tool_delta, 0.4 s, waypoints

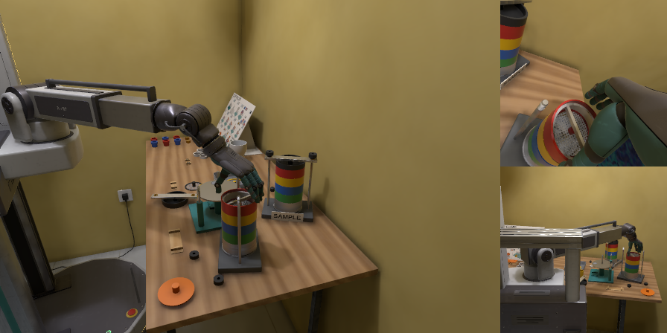R -25 394 713, 2 100 0, 97 -2 -26, 93, tips 14 -15 119, 21 105 118, 4 104 123, -12 101 119, -28 98 101. Base. Camera 1376, 0 40 91, 100 0 0

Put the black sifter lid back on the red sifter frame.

R523482485500500483500t501496498i500508496m500511495r500513495l500511493 B500500500
